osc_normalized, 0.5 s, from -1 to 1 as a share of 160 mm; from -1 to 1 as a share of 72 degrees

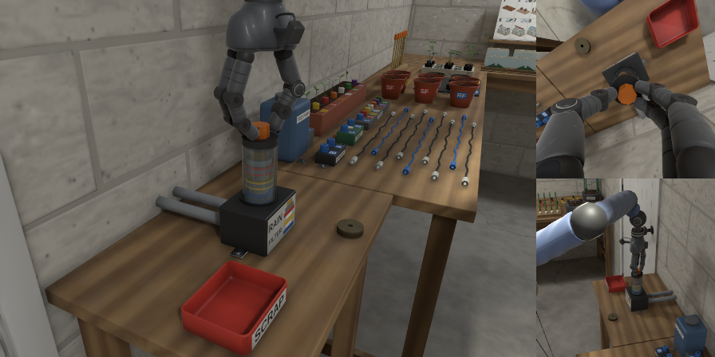R 697 50 210, 0 1 -100, 27 96 1, 28, tips 0 -26 176, 15 24 178, -15 24 178. Camera 272 492 398, 61 -67 -42, -73 -68 2

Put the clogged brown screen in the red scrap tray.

[0.000, 0.000, 0.000, 0.000, 0.000, 0.000, 0.27, 0.000, -0.079, 0.007, 0.000, 0.073, 0.000, 0.000, 0.081, 0.000]
